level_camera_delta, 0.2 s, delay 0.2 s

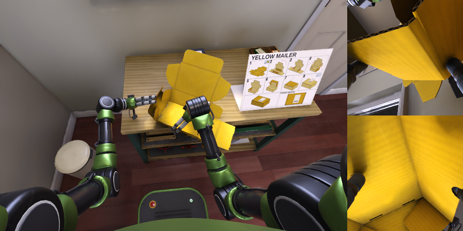R 36 722 381, -42 91 -5, -55 -30 -78, 99, tips 0 -59 145, 12 58 147, -12 58 147. L -96 657 487, 99 -7 12, -1 82 57, 102, tips 0 60 145, 12 -64 146, -12 -54 147. Base. Head -5 59. Camera 759, 0 86 51, 100 0 0

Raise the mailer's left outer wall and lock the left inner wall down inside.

R498507500497499502505t500494499i500499500m500500500 L503500488500500498486t500493501i500506501m500501500 B500500500
